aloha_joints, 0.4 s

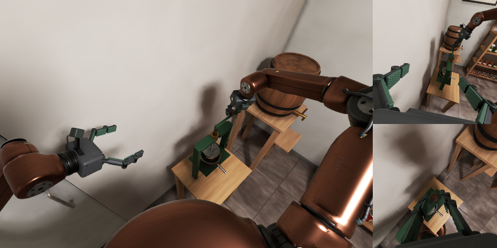R joints -52 138 37 87 -60 49 24, 592 -429 1225, 34 -5 -94, -16 -99 0, 36. L joints 41 64 -6 133 -95 66 8, 441 89 1374, 53 -70 -47, -83 -55 -11, 138. Torso joints 567. Camera 61 -21 1863, 62 -17 -77, -27 -96 0
[0.717, 1.115, -0.112, 2.328, -1.655, 1.147, 0.138, 1.00, -0.911, 2.416, 0.643, 1.516, -1.052, 0.863, 0.418, 0.26, 0.567]

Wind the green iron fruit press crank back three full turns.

[0.715, 1.115, -0.111, 2.327, -1.654, 1.146, 0.137, 1.00, -0.925, 2.439, 0.650, 1.494, -1.035, 0.861, 0.414, 0.11, 0.567]
